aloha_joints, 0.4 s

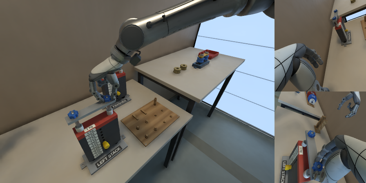R joints 125 54 -99 121 129 -34 -9, 494 31 302, -1 -1 -100, 8 100 -1, 20, tips 15 30 134, 26 66 135, 7 66 135, -11 46 60. L joints 99 106 -76 119 110 -65 12, 535 418 372, -1 0 -100, -91 42 1, 62, tips 12 -12 134, 26 -90 135, 7 -90 135, -11 -43 71. Torso joints 617. Base. Head -11 36. Camera 141 -15 572, 79 -15 -59, -19 -98 0
[1.736, 1.852, -1.323, 2.077, 1.914, -1.127, 0.215, 0.60, 0.012, -0.012, 0.134, 0.026, -0.090, 0.135, 0.007, -0.090, 0.135, -0.011, -0.043, 0.071, 2.181, 0.944, -1.729, 2.114, 2.245, -0.586, -0.153, 0.19, 0.015, 0.030, 0.134, 0.026, 0.066, 0.135, 0.007, 0.066, 0.135, -0.011, 0.046, 0.060, 0.617, 0.000, 0.000, 0.000, -0.191, 0.625]

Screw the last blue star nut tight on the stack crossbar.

[1.737, 1.855, -1.322, 2.076, 1.917, -1.127, 0.211, 0.59, 0.012, -0.012, 0.134, 0.026, -0.090, 0.135, 0.007, -0.091, 0.135, -0.011, -0.043, 0.071, 2.768, 0.616, -2.394, 2.277, 2.166, 0.001, 0.560, 0.05, 0.016, 0.048, 0.128, 0.024, 0.058, 0.133, 0.006, 0.057, 0.132, -0.011, 0.045, 0.061, 0.616, 0.000, 0.000, 0.000, -0.191, 0.625]
